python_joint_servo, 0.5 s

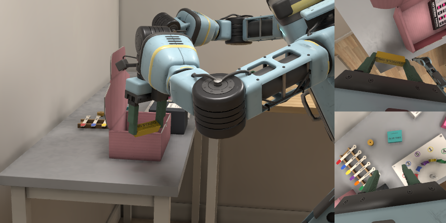R joints 100 54 -72 103 -119 88 68, 579 -327 896, 34 -14 -93, -36 -93 0, 63. L joints 92 42 -60 112 -106 100 23, 489 187 895, 8 -10 -99, -63 -77 3, 74. Torso joints 389. Base. Camera 284 1466 1250, 12 -96 -24, -99 -13 2
right.servo_j([1.754, 0.938, -1.249, 1.803, -2.082, 1.542, 1.183])
right.gripper.move(0.063)
left.servo_j([1.601, 0.740, -1.044, 1.958, -1.845, 1.744, 0.400])
left.gripper.move(0.074)
torso.move(0.389)
base.move(0.000, 0.000, 0.000)

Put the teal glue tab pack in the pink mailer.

right.servo_j([1.719, 0.809, -1.257, 1.358, -2.150, 1.368, 1.032])
left.servo_j([1.684, 0.616, -1.194, 2.139, -2.047, 1.708, -0.038])
left.gripper.move(0.070)
